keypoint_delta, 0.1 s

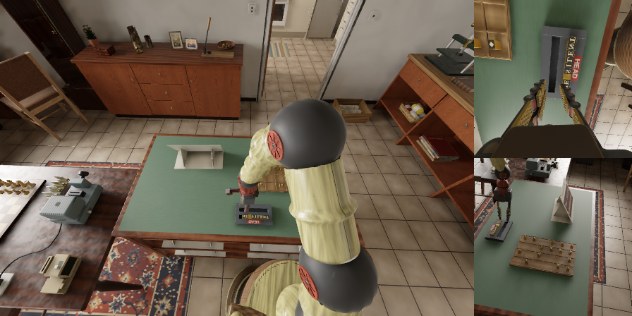R 47 860 341, 0 100 0, 9 0 -100, 32. Base. Camera 938, 0 80 59, 100 0 0

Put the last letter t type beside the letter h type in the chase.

R516501567489500497512499502 B500500500
